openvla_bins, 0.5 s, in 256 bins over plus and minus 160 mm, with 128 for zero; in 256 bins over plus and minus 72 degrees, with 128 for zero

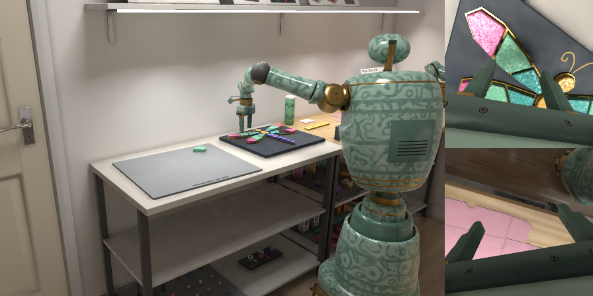R 1057 -195 2080, -1 95 33, -38 30 -88, 110. L 119 -106 2063, 0 95 32, 55 -27 79, 66. Base. Camera 638, 0 -95 -32

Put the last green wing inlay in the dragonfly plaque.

128 128 128 128 128 128 255 64 146 73 129 65 107 152 128 128 128
